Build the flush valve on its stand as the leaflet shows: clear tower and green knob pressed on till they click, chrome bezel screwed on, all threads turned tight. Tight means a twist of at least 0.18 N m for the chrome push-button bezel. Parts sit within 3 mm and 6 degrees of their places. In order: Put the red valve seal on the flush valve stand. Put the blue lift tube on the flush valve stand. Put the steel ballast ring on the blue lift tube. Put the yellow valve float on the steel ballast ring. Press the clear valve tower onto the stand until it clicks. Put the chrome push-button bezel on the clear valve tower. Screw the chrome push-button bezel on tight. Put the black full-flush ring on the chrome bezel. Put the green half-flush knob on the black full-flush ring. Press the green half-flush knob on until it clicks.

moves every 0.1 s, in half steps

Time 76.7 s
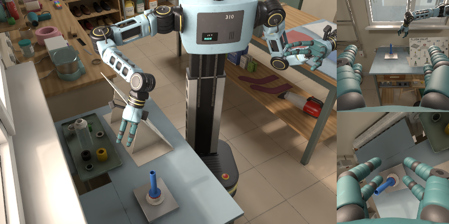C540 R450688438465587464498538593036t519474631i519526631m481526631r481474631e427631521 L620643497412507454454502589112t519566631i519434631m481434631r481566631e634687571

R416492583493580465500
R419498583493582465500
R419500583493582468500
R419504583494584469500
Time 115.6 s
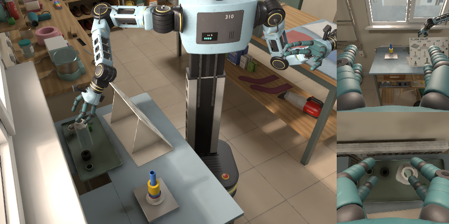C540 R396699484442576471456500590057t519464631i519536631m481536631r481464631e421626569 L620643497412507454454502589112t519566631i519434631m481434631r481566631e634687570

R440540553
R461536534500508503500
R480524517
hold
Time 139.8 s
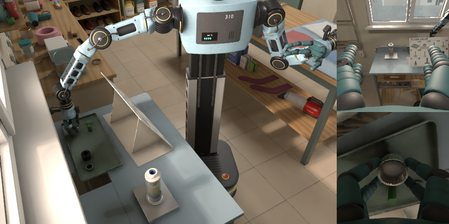C540 R371744514500600500485500599038t519473631i519527631m481526631r481474631e422637539 L619643497412507453453502588112t519566631i519434631m481434631r481566631e634687571

R529448476500480500500
R551438457500464500500
R572432433499448499500
R584432420499436499500t500505499i500492498m500493498r500507498
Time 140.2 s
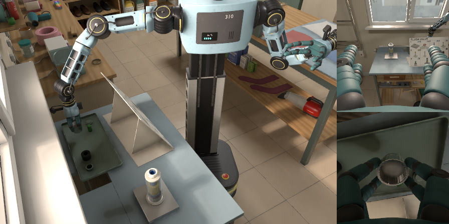C540 R380735507500600500466500594038t519473631i519527631m481526631r481474631e420629546 L619643497412507453453502589112t519566631i519434631m481434631r481566631e634687570

R591434410500430500500t500506499i500491498m500492498r500508498
R594436407500426500500i500490498m500491498r500509498
R595440406500426500500
R598444406500426497500
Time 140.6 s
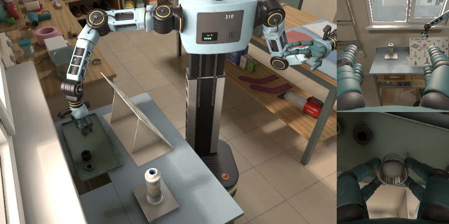C540 R395725492499600500431500572037t519473631i519526631m481525631r481474631e419625550 L619643497412507453453502588112t519566631i519434631m481434631r481566631e634687571

R600446407500426497500m500492498
R600448407501424499500
R600448404500424500500
R600450404500424500500
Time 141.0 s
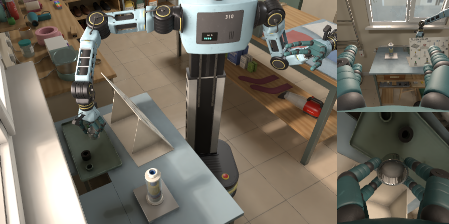C540 R411716477499600500407499537037t519473631i519526631m481525631r481474631e420626545 L619643497412507453453502588112t519566631i519434631m481434631r481566631e634687571

R600452404499424499500
R601452406499424499500
R601454406499424499500
R601454406500424500500
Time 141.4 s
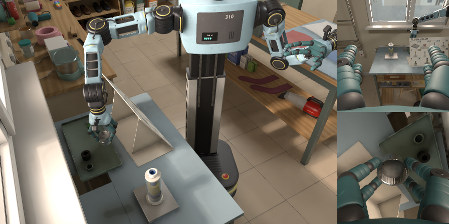C540 R427709461500600500400500495037t519473631i519526631m481525631r481474631e422629535 L620643497412507453453502588112t519566631i519434631m481434631r481566631e634687571

R602456404501424499500
R601456403500424500500e537510405
R601460403499424499500
R601460403499422499500
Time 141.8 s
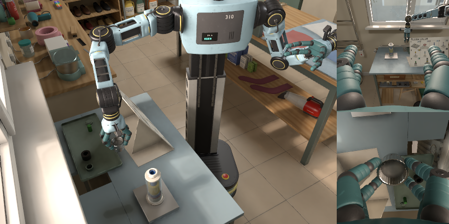C540 R443702445500600500411500454037t519473631i519526631m481525631r481474631e427631521 L620643497412507453453502588112t519566631i519434631m481434631r481566631e634687571

R602462404499422499500
R602464404500422500500
R604466403499422501500
R602470404497424500500
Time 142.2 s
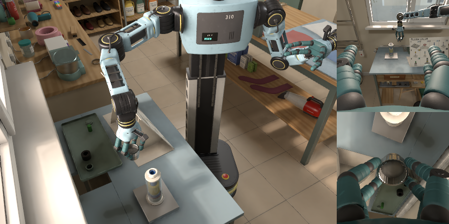C540 R460697429500600501440501420037t519473631i519526631m481525631r481474631e439632505 L620643497412507453453502588112t519566631i519434631m481434631r481566631e634687571

R597478410497428500500
R586488421499436499500
R563502441497452500500
R543510461497468500500
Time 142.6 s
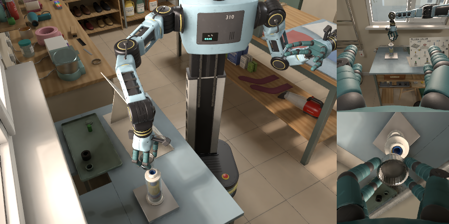C540 R474695417501600501470501405037t519473631i519526631m481525631r481474631e455632492 L620643496412507453453501588112t519566631i519434631m481434631r481566631e634687571

R521512481497482500500
hold
Rt500504499i500494498m500495499r500505499
hold
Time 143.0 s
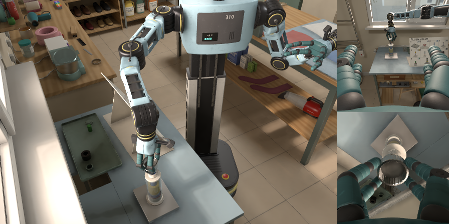C540 R475696415501600500475500403038t519473631i519527631m481526631r481474631e460633490 L620643497412507453453502588112t519566631i519434631m481434631r481566631e634687571

hold
hold
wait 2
R497500503
hold
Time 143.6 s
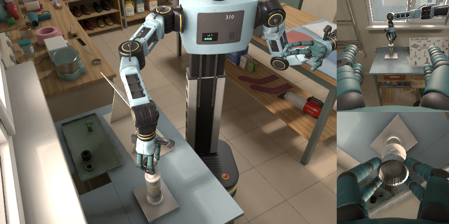C540 R475697415501600500475500403038t519473631i519527631m481526631r481474631e459633490 L620643497412507453453502588112t519566631i519434631m481434631r481566631e634687571

hold
hold
R506504500
R511510497
R511516497
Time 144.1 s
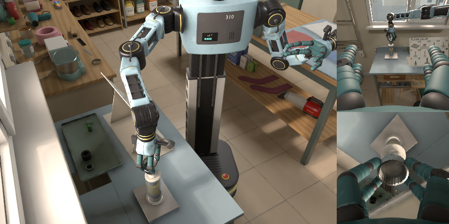C540 R476697415501600500475500403038t519473631i519527631m481526631r481474631e460634490 L620643497412507453453502588112t519566631i519434631m481434631r481566631e634687571

R507518499
R503520500
R500518503
R500512503
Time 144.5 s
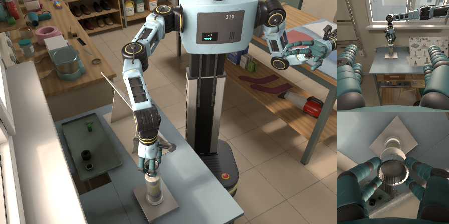C540 R477701414501600500475500403038t519473631i519527631m481526631r481474631e462635489 L620643497412507453453502588112t519566631i519434631m481434631r481566631e634687571

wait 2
Ri501492498m501493498r501506498
Rt499505499i501491498m501492498r501507498
Rt499506499i501490498m501491498r501508498
R500500503500516500500i501490498m501492498r501508498
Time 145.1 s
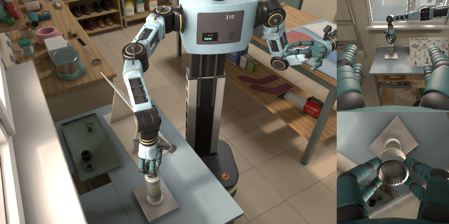C540 R477701414501600500475500403037t518473631i519526630m481526630r481474631e462635489 L620643497412507453453502588112t519566631i519434631m481434631r481566631e634687571

R500500503500546500500i501490498m501492498r501508498
R500502503500582500500i501491498m501492498r501508498
R500502503500612500500
R500502503500630500500
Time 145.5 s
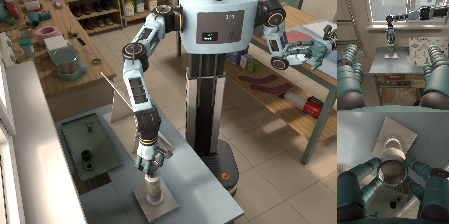C540 R477701414501600500435500424037t518473631i519526630m481526630r481474630e462635489 L620643497412507453453502588112t519566631i519434631m481434631r481566631e634687571

R500502503500640500500
R500502503500644500500
R500502503501644501500
R500502503501644501500
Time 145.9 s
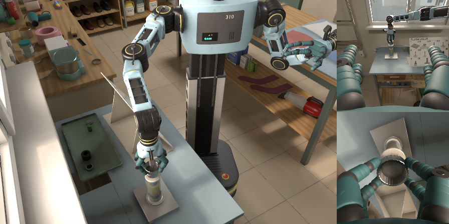C540 R477701414500600500400500493037t518473631i519526630m481526630r481474630e462636489 L620643497412507453453502588112t519566631i519434631m481434631r481566631e634687571

R500502503501644501500
R500502503499644501500
R499502501499644501500
R499502501499644501500
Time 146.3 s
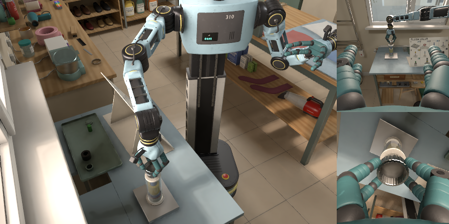C540 R477702414500600499425500567037t518473631i519526630m481526630r481474630e462636489 L620643497412507453453502588112t519566631i519434631m481434631r481566631e634687571

R499502501500644500500
R499502501500644500500
R499502501500644500500
R497502503500646500500
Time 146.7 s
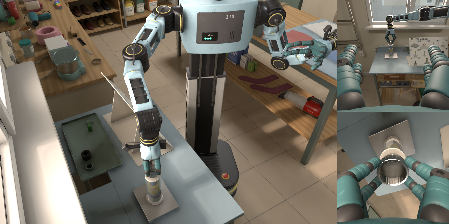C540 R477702414500600500496500600037t518473631i519526630m481526630r481475630e463636489 L620643497412507453453502588112t519566631i519434631m481434631r481566631e634687571

R497502503500646500500
R497502503500644500500
R497502503500644500500
R497502503500644500500
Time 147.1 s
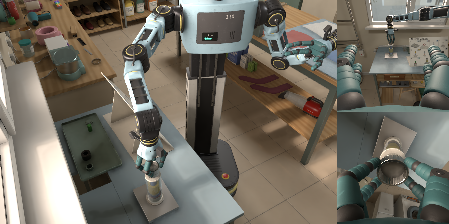C540 R477702414500600500570500572037t518473631i519526630m481526630r481475630e463637489 L620643497412507453453502588112t519566631i519434631m481434631r481566631e634687571

R497502503500644500500
R497502503500644500500
R497502503500644500500
R497502503500644500500e506498497
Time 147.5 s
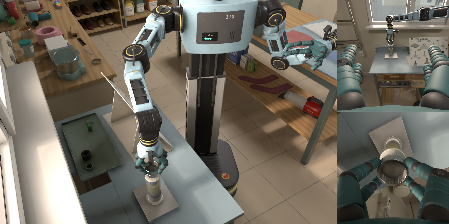C540 R477702414500600500600500500037t518473631i519526630m481526630r481475630e463637489 L620643497412507453453502588112t519566631i519434631m481434631r481566631e634687571

R499502504500644500500
R499502504500638500500
R499502504500624500500
R499500504500596500500
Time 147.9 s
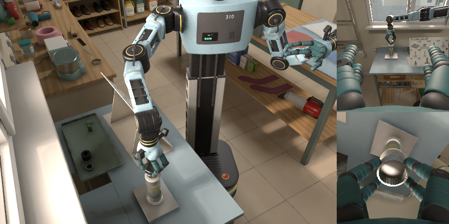C540 R477702414500600500573500432037t518473631i519526630m481526630r481475630e463636489 L620643497412507453453502589112t519566631i519434631m481434631r481566631e634687571

R499500504500558500500
hold
hold
hold
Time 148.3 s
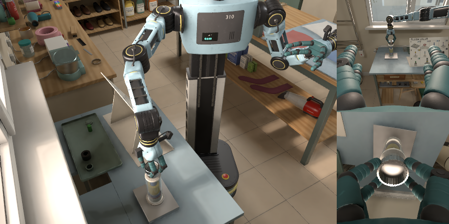C540 R477702414500600500560500420038t518473631i519527631m481527631r481474631e463637489 L620643497412507453453502588112t519566631i519434631m481434631r481566631e634687571

hold
Rt500504499i500493499m500493499r500506499
Rt500501500i500498500m500498500r500502500
Rt500499500i500501500m500501500r500499500
Rt500497500i500503500m500503500r500497500
Rt500495500i500505500m500505500r500495500
Rt500493500i500507500m500507500r500492500
Rt500495500i500505500
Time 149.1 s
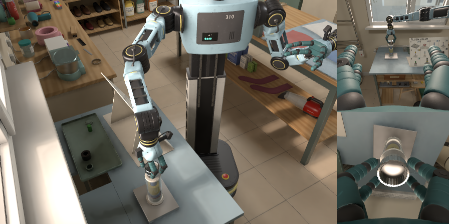C540 R477702414500600500560500420050t518467631i519533631m481532631r481468631e463637489 L620643497412507453453502588112t519566631i519434631m481434631r481566631e634687571

hold
R500498503500494500500
R500498503500468500500
R500496503500436500500
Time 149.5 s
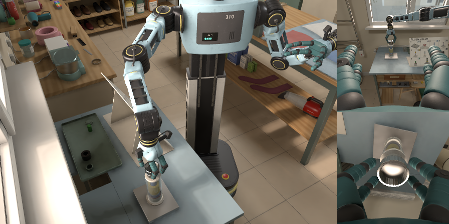C540 R477702414500600500566500425053t518465631i519534631m481534631r481465631e463637489 L620643497412507453453502588112t519566631i519434631m481434631r481566631e634687571

R500496503500400500500
R500496503500376500500
R500498503501360499500
R500498503501354499500
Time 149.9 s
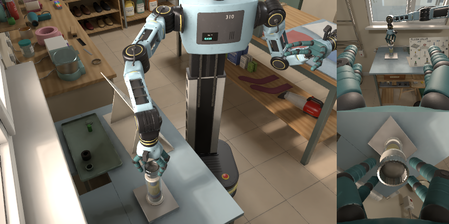C540 R477702414500600501599500484053t518465631i519534631m481535631r481465631e463636489 L620643497412507453453502588112t519566631i519434631m481434631r481566631e634687571

R500498503500352500500
R500498503499352499500
R500498503499352499500
R497498503500352500500
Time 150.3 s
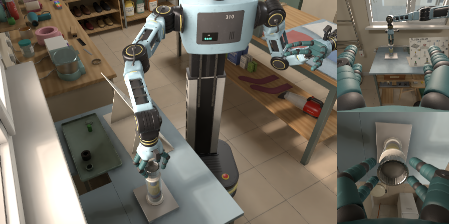C540 R477702414500600500579500562053t518465631i519534631m481535631r481465631e463636489 L620643497412507453453502588112t519566631i519434631m481434631r481566631e634687571

R499498504500352500500
R500500503500352500500
R500500503500352500500
R500500503500352500500
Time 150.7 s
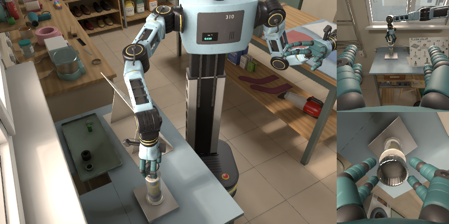C540 R477702414499600500507500600053t518465631i519534631m481535631r481465631e463636489 L620643497412507453453502588112t519566631i519434631m481434631r481566631e634687571

R500498503499352499500
R500498503499352499500
R500498503499352499500
R500498503500352500500
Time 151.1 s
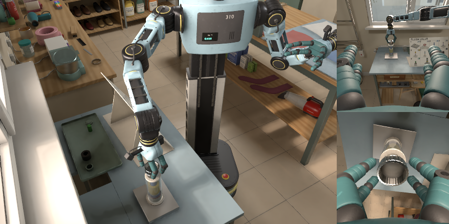C540 R477702414500600500431500573053t518465631i519534631m481535631r481465631e462636489 L620643497412507453453502589112t519566631i519434631m481434631r481566631e634687571

R500498503500352500500
R500498503500352500500
R500500503500352500500
R499500504500352500500
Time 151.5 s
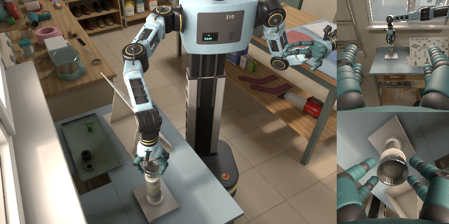C540 R477702414500600500400500498053t518465631i519534631m481535631r481465631e462636489 L620643497412507453453502588112t519566631i519434631m481434631r481566631e634687571

R499500504500352500500
R499498501501352499500
R499498501501352499500
R500498503501354499500
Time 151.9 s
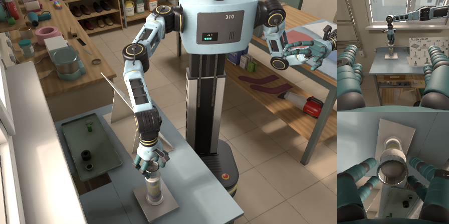C540 R477702414500600500434500425053t518465631i519534631m481535631r481465631e463636489 L620643497412507453453502588112t519566631i519434631m481434631r481566631e634687571

R500498503499366499500
R499498504499386499500
R499498504499424499500
R500498503500460500500
